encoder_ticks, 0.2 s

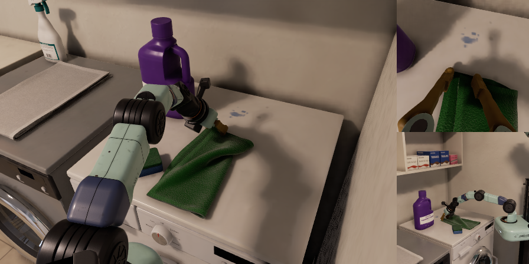R joints 30 67 51 -35 29 52, 490 -323 25, 36 -53 -77, -83 -56 0, 38. Torso joints 697. Camera -193 -84 567, 76 -21 -61, -30 -95 -4
2392,2810,2629,1651,2383,2636,38,697

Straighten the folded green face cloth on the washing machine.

2399,2800,2650,1645,2371,2639,28,696
